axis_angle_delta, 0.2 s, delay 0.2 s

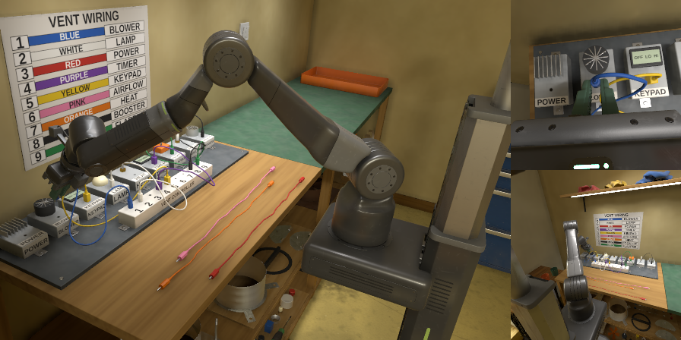R 775 300 127, 57 -1 -82, -4 -100 -1, 12. Base. Camera -54 988 695, 35 -83 -43, -90 -42 7

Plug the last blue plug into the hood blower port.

position: 0.5 -0.2 -3.7; rotation: -0.62 -0.62 0.48 1.1; gripper: 0.0
base: 0.0 0.0 0.0
